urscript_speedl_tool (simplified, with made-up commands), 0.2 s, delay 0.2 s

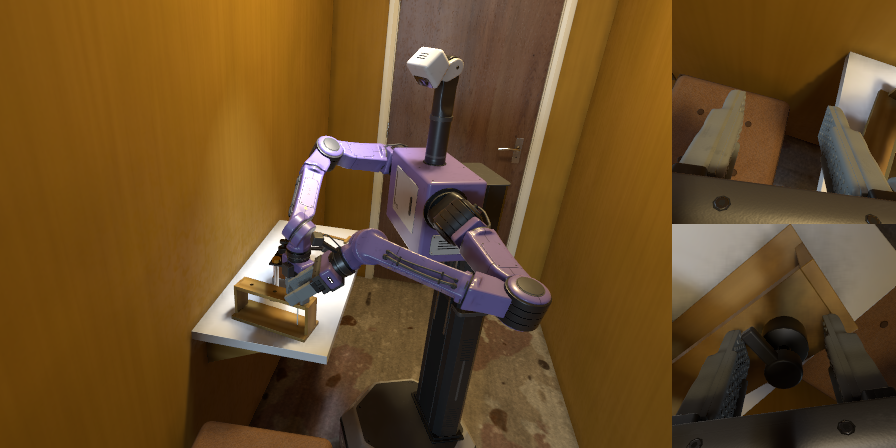R -73 754 1109, 0 100 1, 65 1 -76, 56. L -68 600 896, -79 62 3, 4 0 100, 56. Base. Camera 879, 2 43 90, 100 -5 0

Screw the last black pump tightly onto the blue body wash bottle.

right: speedl(in_tool([0.000, 0.000, 0.002, 0.00, 0.00, 0.00]), a=5)
right: rq_move(200)
left: speedl(in_tool([0.000, 0.000, 0.000, 0.00, 0.00, 0.00]), a=5)
left: rq_move(104)
set_base([0.000, 0.000, 0.00])
